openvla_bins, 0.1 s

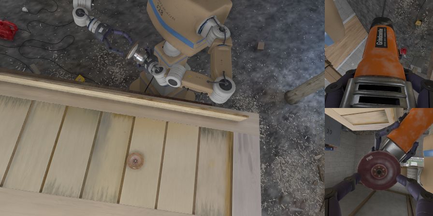R -170 -284 1087, 83 54 13, 44 -78 43, 65, tips 0 -41 146, 0 41 147. L -104 -267 1195, -44 -53 72, -53 81 28, 51, tips 0 36 145, 0 -31 147. Camera 2216, 10 -37 -93

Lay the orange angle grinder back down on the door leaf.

128 128 128 95 107 122 131 128 128 128 128 128 128 128 128 128 128 128 128 72 128 128 128 128 128 128
